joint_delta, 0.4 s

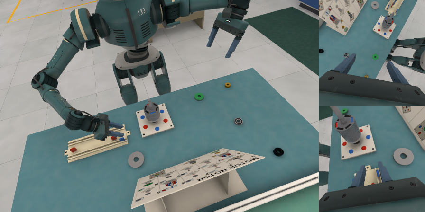R joints 50 53 -58 91 -77 68 -64, 481 -191 906, 2 65 -76, 100 -3 0, 36. L joints 92 74 -64 106 -66 96 -33, 412 302 1159, 13 -40 -91, -95 -31 0, 90. Torso joints 423. Base. Camera 935 -53 1591, -61 9 -79, 28 95 -11

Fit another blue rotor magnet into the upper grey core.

R491493501451504500456500 B500500500
